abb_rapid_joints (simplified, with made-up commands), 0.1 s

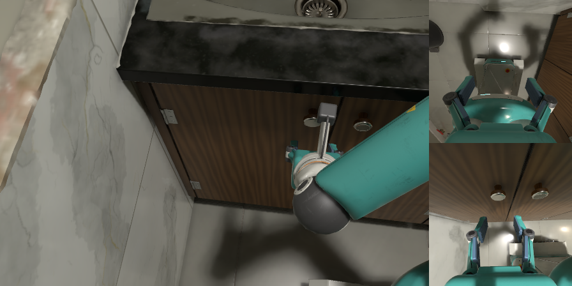R joints -5 8 134 -69 71 140, 342 -374 727, 0 -67 -74, -100 0 0, 53. L joints -33 35 99 -20 59 45, 436 -5 706, 0 0 -100, 0 -100 0, 96. Torso joints 258. Camera 403 -50 1401, 15 -42 -89, -98 -15 -10
T_ROB_R: MoveAbsJ [-4.5,7.7,134.5,-68.5,71.0,139.6], v10, fine, tool0;
T_ROB_R: g_MoveTo 52.8;
T_ROB_L: MoveAbsJ [-33.1,34.7,99.4,-19.6,58.8,45.2], v10, fine, tool0;
T_ROB_L: g_MoveTo 96.0;
Set_torso [258.5];

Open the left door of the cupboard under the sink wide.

T_ROB_R: MoveAbsJ [-5.0,6.8,133.8,-67.8,71.7,138.3], v80, fine, tool0;
T_ROB_L: MoveAbsJ [-33.4,34.3,98.8,-19.3,59.8,45.0], v80, fine, tool0;
Set_torso [246.1];
